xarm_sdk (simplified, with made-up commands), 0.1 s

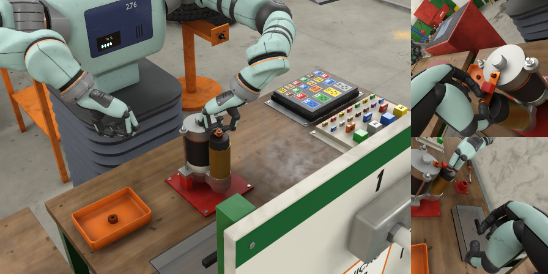R 447 -218 252, 0 0 -100, 76 65 0, 6, tips 14 26 91, 15 52 91, 5 37 62. L 488 -4 185, 0 0 -100, 54 84 0, 4, tips 15 -27 90, 17 -50 91, 6 -36 55. Base. Camera 1133 -520 795, -64 48 -60, 62 79 -3
right.set_servo_cartesian([446.6, -218.4, 252.1, 179.9, -0.1, 130.2])
right.set_gripper_position(62)
right.move_thumb(14.3, 26.0, 90.8)
right.move_index(15.1, 52.4, 91.4)
right.move_middle(5.4, 36.7, 62.0)
left.set_servo_cartesian([488.5, -3.8, 184.9, -180.0, 0.1, 147.0])
left.set_gripper_position(42)
left.move_thumb(14.6, -26.7, 90.0)
left.move_index(16.8, -50.2, 91.1)
left.move_middle(5.8, -36.4, 55.5)
base.move(0.0, 0.0, 0.0)

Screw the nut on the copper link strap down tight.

right.set_servo_cartesian([446.4, -218.3, 252.2, 179.9, -0.1, 130.2])
right.set_gripper_position(65)
right.move_thumb(13.9, 26.2, 90.9)
right.move_index(15.4, 52.2, 91.9)
right.move_middle(5.4, 36.8, 61.3)
left.set_servo_cartesian([488.0, -4.1, 185.4, -180.0, 0.0, 149.0])
left.set_gripper_position(59)
left.move_thumb(15.0, -26.4, 90.0)
left.move_index(16.8, -53.2, 92.1)
left.move_middle(5.8, -36.4, 55.6)
base.move(0.0, 0.1, 0.0)
